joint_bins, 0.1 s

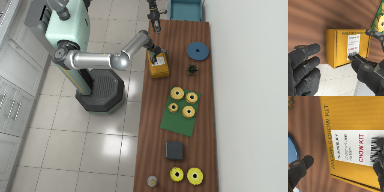R joints 106 14 -115 92 -57 -10 -24, 647 -13 112, 45 10 -89, -87 -18 -46, 104, tips 0 -46 145, 23 71 146, 0 76 145, -23 70 147. L joints 102 52 -97 99 -57 17 -116, 615 164 199, 24 -52 -82, 11 -82 56, 51, tips 0 34 145, 23 -33 147, 0 -34 147, -23 -34 147. Torso joints 678. Base. Camera 574 -806 1333, -3 36 -93, 100 5 -1

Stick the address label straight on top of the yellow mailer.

128 128 128 127 129 129 127 187 128 128 128 128 128 128 128 128 128 128 128 128 128 128 128 128 128 128 128 102 128 128 128 128 128 128 128 128 128 128 128 128 128 128 128 128
